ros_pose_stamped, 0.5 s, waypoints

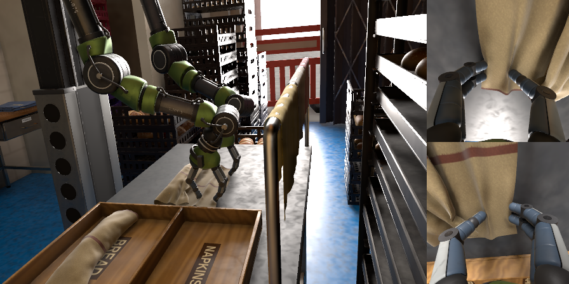R 394 -141 17, 0 0 -100, 100 0 0, 39, tips 0 -29 145, 12 27 147, -12 26 147. L 391 54 17, 0 -1 -100, -100 0 0, 37, tips 0 27 145, 12 -26 147, -12 -27 147. Base. Camera 717 -1063 470, -29 91 -29, 96 28 -8
right_pose: {position: {x: 0.3944, y: -0.1415, z: 0.0168}, orientation: {x: 0.708, y: 0.706, z: 0.000, w: 0.001}}
right_gripper: {position: 0.0387}
right_thumb: {thumb_x: 0.0000, thumb_y: -0.0291, thumb_z: 0.1454}
right_index: {index_x: 0.0115, index_y: 0.0272, index_z: 0.1467}
right_middle: {middle_x: -0.0115, middle_y: 0.0261, middle_z: 0.1466}
left_pose: {position: {x: 0.3911, y: 0.0544, z: 0.0169}, orientation: {x: 0.708, y: -0.707, z: 0.002, w: 0.002}}
left_gripper: {position: 0.0367}
left_thumb: {thumb_x: 0.0000, thumb_y: 0.0274, thumb_z: 0.1454}
left_index: {index_x: 0.0115, index_y: -0.0261, index_z: 0.1466}
left_middle: {middle_x: -0.0115, middle_y: -0.0269, middle_z: 0.1467}
base: {forward: 0.0000, left: 0.0000, turn_left: 0.000}

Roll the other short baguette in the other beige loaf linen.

right_pose: {position: {x: 0.3894, y: -0.1419, z: 0.0143}, orientation: {x: 0.708, y: 0.706, z: 0.001, w: 0.004}}
right_gripper: {position: 0.0212}
right_thumb: {thumb_x: 0.0000, thumb_y: -0.0192, thumb_z: 0.1434}
right_index: {index_x: 0.0115, index_y: 0.0194, index_z: 0.1447}
right_middle: {middle_x: -0.0115, middle_y: 0.0183, middle_z: 0.1446}
left_pose: {position: {x: 0.3861, y: 0.0546, z: 0.0156}, orientation: {x: 0.708, y: -0.707, z: 0.003, w: 0.001}}
left_gripper: {position: 0.0191}
left_thumb: {thumb_x: 0.0000, thumb_y: 0.0174, thumb_z: 0.1433}
left_index: {index_x: 0.0115, index_y: -0.0181, index_z: 0.1457}
left_middle: {middle_x: -0.0115, middle_y: -0.0190, middle_z: 0.1457}
base: {forward: -0.0001, left: 0.0000, turn_left: 0.000}
